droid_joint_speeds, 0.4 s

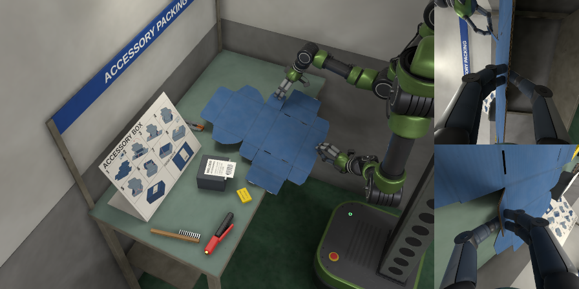R joints 4 9 90 2 -79 -89, 606 -160 900, 32 65 -69, -17 75 64, 0, tips 0 -13 143, 12 2 144, -12 1 144. L joints -75 -14 71 -67 -51 103, 356 -34 797, 97 -23 6, 7 2 -100, 0, tips 0 8 145, 12 -7 146, -12 -6 146. Torso joints 702. Base. Camera 114 1199 2259, 34 -55 -76, -88 -47 -5

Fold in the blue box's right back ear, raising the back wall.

[-0.21, 0.22, -0.27, -0.38, -0.27, 0.10, 1.00, 0.000, 0.000, 0.000, 0.000, 0.000, 0.000, 0.000, 0.000, 0.000, 0.05, -0.14, 0.42, 0.45, -0.04, -0.46, 1.00, 0.000, 0.000, 0.000, 0.000, 0.000, 0.000, 0.000, 0.000, 0.000, 0.000, 0.000, 0.000, 0.000]
